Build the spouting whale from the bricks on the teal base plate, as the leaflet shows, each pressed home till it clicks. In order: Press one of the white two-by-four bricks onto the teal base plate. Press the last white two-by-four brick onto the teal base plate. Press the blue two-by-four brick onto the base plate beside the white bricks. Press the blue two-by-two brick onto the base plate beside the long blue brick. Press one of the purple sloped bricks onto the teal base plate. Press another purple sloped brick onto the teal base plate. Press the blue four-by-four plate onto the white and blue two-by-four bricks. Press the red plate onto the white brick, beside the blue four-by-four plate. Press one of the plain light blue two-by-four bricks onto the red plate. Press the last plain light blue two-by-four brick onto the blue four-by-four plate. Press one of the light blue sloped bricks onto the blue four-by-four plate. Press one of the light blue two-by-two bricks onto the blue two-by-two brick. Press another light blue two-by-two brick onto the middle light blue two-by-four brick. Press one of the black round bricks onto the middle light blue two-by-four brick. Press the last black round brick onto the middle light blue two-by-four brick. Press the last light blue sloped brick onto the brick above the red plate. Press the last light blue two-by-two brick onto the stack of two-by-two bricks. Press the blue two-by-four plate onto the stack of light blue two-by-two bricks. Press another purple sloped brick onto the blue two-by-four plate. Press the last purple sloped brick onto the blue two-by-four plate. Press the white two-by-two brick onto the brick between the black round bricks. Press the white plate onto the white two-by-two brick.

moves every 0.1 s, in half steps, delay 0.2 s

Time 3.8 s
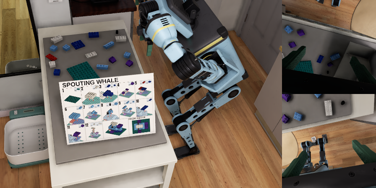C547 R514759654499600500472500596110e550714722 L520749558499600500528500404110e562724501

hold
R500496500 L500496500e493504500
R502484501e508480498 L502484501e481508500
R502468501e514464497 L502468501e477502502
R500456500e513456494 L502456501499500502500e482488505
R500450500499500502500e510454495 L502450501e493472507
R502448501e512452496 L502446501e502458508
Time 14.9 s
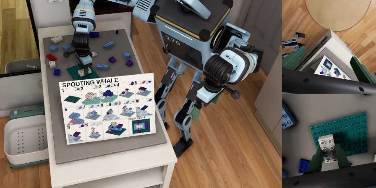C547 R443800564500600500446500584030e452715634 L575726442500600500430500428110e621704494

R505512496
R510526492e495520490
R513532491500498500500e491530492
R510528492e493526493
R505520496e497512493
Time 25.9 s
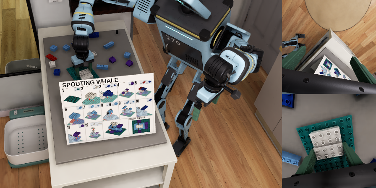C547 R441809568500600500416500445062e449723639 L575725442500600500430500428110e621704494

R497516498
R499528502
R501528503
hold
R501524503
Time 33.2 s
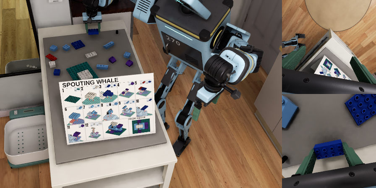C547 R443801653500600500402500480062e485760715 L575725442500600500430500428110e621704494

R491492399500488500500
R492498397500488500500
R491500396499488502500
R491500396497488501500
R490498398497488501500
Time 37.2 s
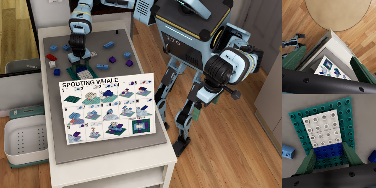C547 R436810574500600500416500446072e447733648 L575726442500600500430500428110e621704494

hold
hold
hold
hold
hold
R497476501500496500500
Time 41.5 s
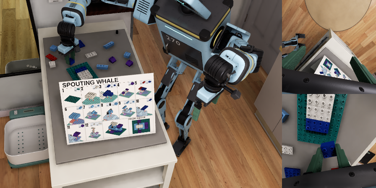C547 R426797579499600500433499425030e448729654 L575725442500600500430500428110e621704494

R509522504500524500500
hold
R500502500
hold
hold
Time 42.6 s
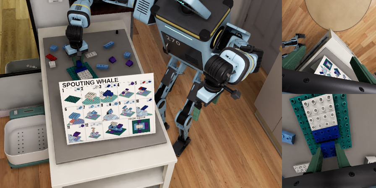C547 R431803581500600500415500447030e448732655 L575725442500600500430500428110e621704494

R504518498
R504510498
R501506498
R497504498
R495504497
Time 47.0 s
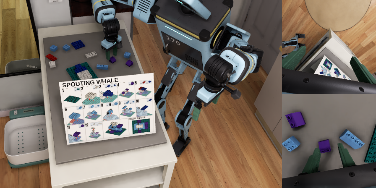C547 R477803598499600500433500426043e450734670 L575725442500600500430500428110e621704494

hold
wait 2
R499514516500498500500
R498526529
R499522523
R499514509
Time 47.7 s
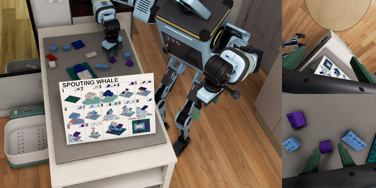C547 R477805600499600500434500425043e451735671 L575726442500600500430500428110e621704494

R500520500
R500526500
R500518500
hold
hold
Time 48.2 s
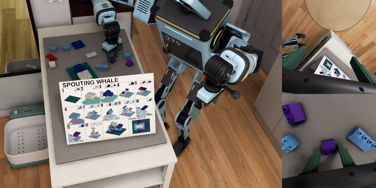C547 R477811603500600500434500425043e451737673 L575726442500600500430500428110e621704494

R500500500500500500460
R500500500500500500460
R500500500500500500460
hold
hold
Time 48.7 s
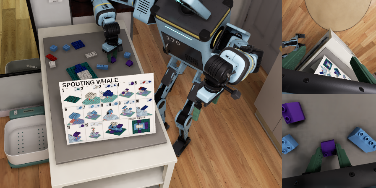C547 R477811603500600500434500425030e451737673 L575725442500600500430500428110e621704494

hold
R498472499
R494444494500492500500
R477436476501466498500
R460442455501442498500e494474472
R445460438501430498500e489476457
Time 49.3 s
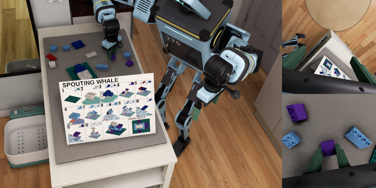C547 R476804602500600500438500421030e452736674 L575725442500600500430500428110e621704494

R436480433498426499500e490480449
R433494431498424499500e490486441
R434500429500426500500e490492439
R438506434499428502500
R444514440497428501500
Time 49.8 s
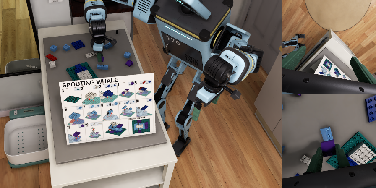C547 R460796585501600500500501400030e449730662 L575726442500600500430500428110e621704494

R459526460500436500500
R480530480500452500500
R493520496499474502500
R498508499
hold
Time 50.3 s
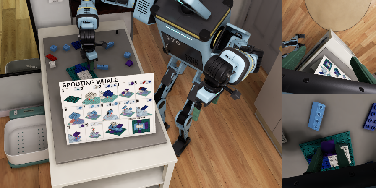C547 R449801574500600501551500414030e447730649 L575726442500600500430500428110e621704494

R500500500500500500500
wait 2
R502506501
R503514499
R503522499
R500526500
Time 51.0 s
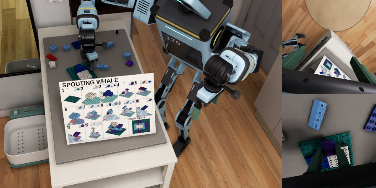C547 R449803574500600500553500415030e447730649 L575725442500600500430500428110e621704494

R498524499
R498518496
R499512497
R500508500
R498504503
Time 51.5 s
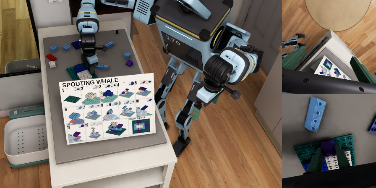C547 R449808573500600500553500415030e447732648 L575725442500600500430500428110e621704494

R497506505
R500520504
R501536503
R502532501
R501532503
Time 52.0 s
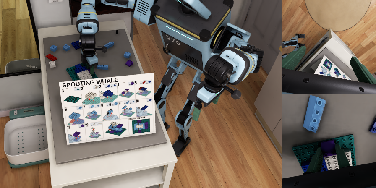C547 R449810573500600499553500415030e447733648 L575725442500600500430500428110e621704494

hold
hold
R501518503e498514499
R501504503502500497510
R502502501
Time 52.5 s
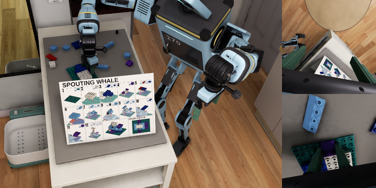C547 R449810573499600499553500415030e447733648 L575726443500600500430500428110e621704494

R500498500
hold
hold
hold
hold
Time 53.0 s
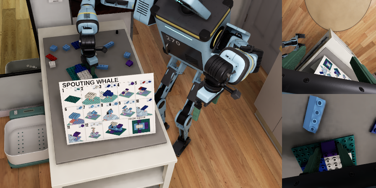C547 R449810573500600500553500415040e447734648 L575725442500600500430500428110e621704494

R502476497500496500500
R506456494500492500503
R515454484500480500500
R523470475500470500500
R531482467500464500500
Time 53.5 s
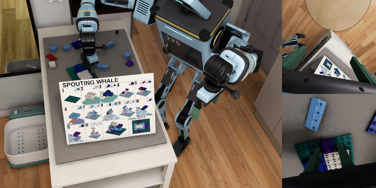C547 R450805573500600500555500417041e447731648 L575725442500600500430500428110e621704494

R533492467500464500500
R534496465500464500500
R534500465500464500500
R533504467500464500500e503504462
R530506472501466498500
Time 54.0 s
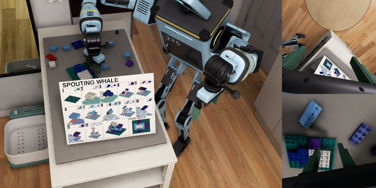C547 R458800565500600500579500438043e448728640 L575725442500600500430500428110e621704494

R518504483501480498500
hold
hold
R500500500
hold
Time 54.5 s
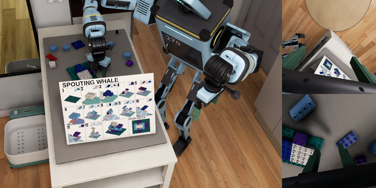C547 R464801559500600501591500458043e449729632 L575726442500600500430500428110e621704494

B503504500
B508511500
B513519499
R502500494500498500500 B517525499
B521530500
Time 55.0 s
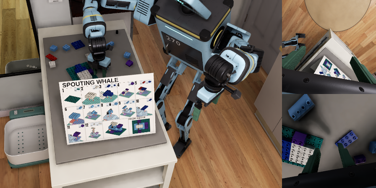C547 R464801557500600500590500457043e449729630 L575725441500600500430500428110e622704491

B523532500
B523532499
B521530499
B518526500
B515521500
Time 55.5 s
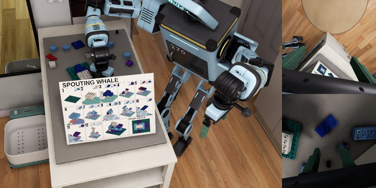C547 R469801538500600500591500458043e455729612 L580726421500600500430500428110e627704473

B510514500
B505506500
hold
hold
hold
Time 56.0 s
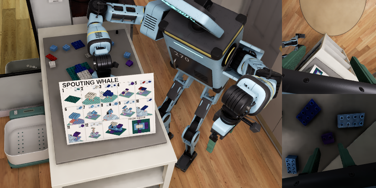C547 R473801526500600500591500458043e458729601 L584726409500600501430500429110e630704461

hold
hold
hold
hold
hold
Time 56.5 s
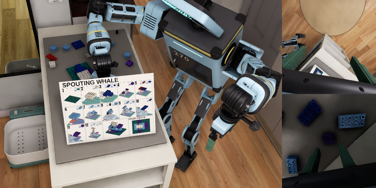C547 R473801527500600500591500458043e458729601 L583726410500600500430500429110e630704461

hold
R502512504500498500500
R506524509500496500500
R508528510500494500500
R506526509
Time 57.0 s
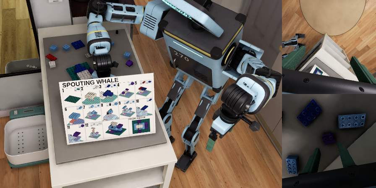C547 R473802527500600500591500458043e458729601 L583725410500600500430500429110e630704461

R506520506500498500500
R502516504
R500518500
R500524500
R500518500
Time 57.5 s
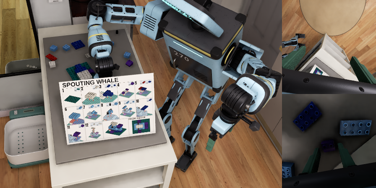C547 R474808529500600500592500461043e457731601 L583725410500600500430500429110e630704461

hold
hold
R500500500500500500460
R500500500500500500460
R500500500500500500461
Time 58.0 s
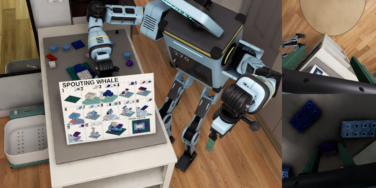C547 R474811529500600500592500461043e457732601 L583725410500600500430500429110e630704461

hold
hold
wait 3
R500472500
R493446503500502500500
R472434518500512500500
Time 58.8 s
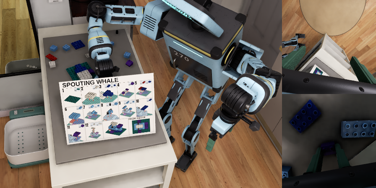C547 R474811529500600500592500461030e457732601 L583726410500600500430500429110e630704461

R447440537500524500500e495488559
R427458550500530500500
R416480560500530500500
R414494563502528501500
R411496564502530501500
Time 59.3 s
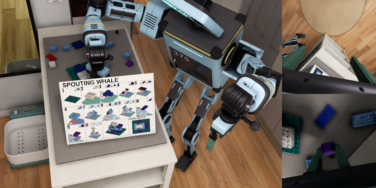C547 R460796539500600499583499443030e457728616 L583725410500600500430500429110e630704461

R413500561502530501500
R415502562500528500500e503516547
R423508557500528500500e503520540
R434514548502528501500e502520527
R456524531502524501500e501512513
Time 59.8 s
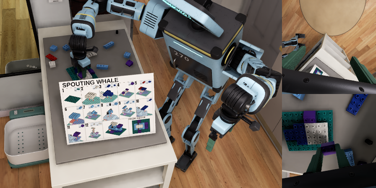C547 R439796555501600500566499425030e458731628 L583725410500600500430500429110e630704461

R479528515500518500500e500508504
R492520505499510502500
hold
hold
hold
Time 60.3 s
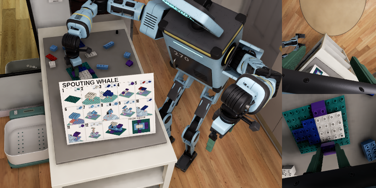C547 R430802560500600500553500415030e458734632 L583726410500600500430500429110e630704461

R497504498
R493510500
R494512501
R498512499
R501516498
R502522501
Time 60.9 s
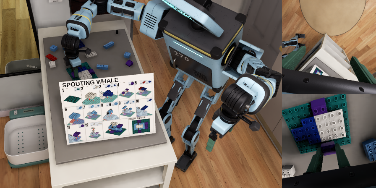C547 R429803560500600500553500415030e458735631 L583725410500600500430500429110e630704461

R501520503
R501516503
R501512503
R502508501
R502504497
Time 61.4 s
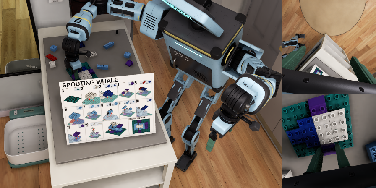C547 R429808561500600500553500415030e458736631 L583725410500600500430500429110e630704461

R503506495503500499500
R501520498
R499534502
R499532502
R498532503500500500500
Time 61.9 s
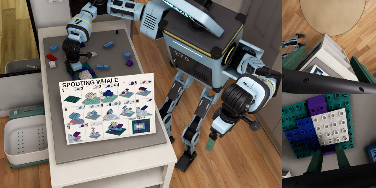C547 R430809560500600501553501415030e457736630 L583725410500600500430500429110e630704461

hold
hold
R499518502
R499504502500500500510
R499502502
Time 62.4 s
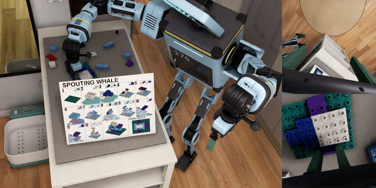C547 R430810560500600500553500415030e457736630 L584726410500600500430500429110e630704461

R498496499
hold
hold
hold
hold
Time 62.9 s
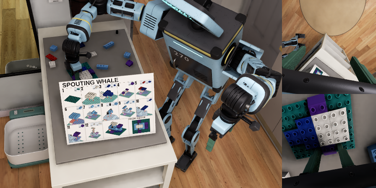C547 R430810560500600500553500415040e457736630 L583725410500600500430500429110e630704461

R501474506500506500500
R499448516500514500535
R497444548500532500500
R496460583500548500500
R494478605500556500500
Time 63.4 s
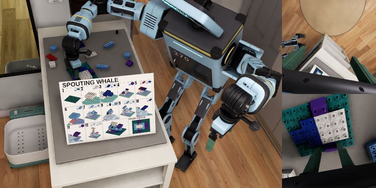C547 R429804562500600500549500413041e458734633 L583725410500600500430500429110e630704461

R493492610503556499500
R495500611503556499500
R496502609500556500500
R495502611500556500500
R494502613503556499500e549546565
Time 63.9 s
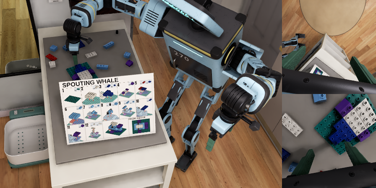C547 R428798589500600500501500400075e467741656 L583725410500600500430500429110e630704461

R495502611503556499500e550540556
R495504611503558499500e553536554
R495506604502556501500
R495512597502556501500
R496520573502556501500
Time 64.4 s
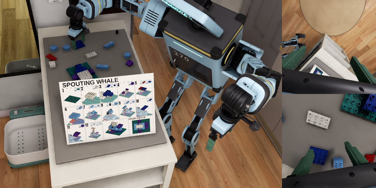C547 R427799618500600500450500413075e481754673 L583725410500600500430500429110e630704461

R497526548500552500500
R498518522500532500500
hold
R499500497502502501500
R501500498
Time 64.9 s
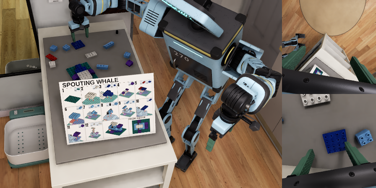C547 R426803636500600499417500445075e490760680 L583725410500600500430500429110e630704461

hold
R497502501
R489514498500498500500
R479526496500496500500
R476532496501494498500
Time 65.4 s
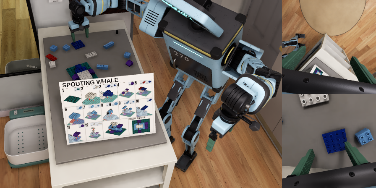C547 R426804636500600500416500446075e490760679 L583725410500600500430500429110e630704461

R479530496
R485520497500498500500
R496512500
R500512500
R502514501
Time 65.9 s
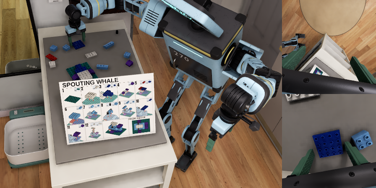C547 R421811635501600500418501443075e486758677 L583726410500600500430500429110e630704461

R500510500
hold
hold
R500502500500500500460
R500502500500500500460
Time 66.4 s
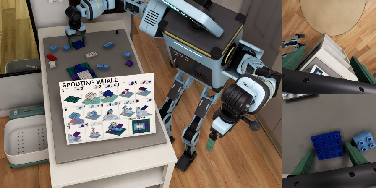C547 R421813635500600500418500443075e486758677 L583725410500600500430500429110e630704461

R500500500500500500460
R500500500500500500460
R500500500500500500490
R500500500500500500490
R500500500500500500490
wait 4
R500474500
R500446496
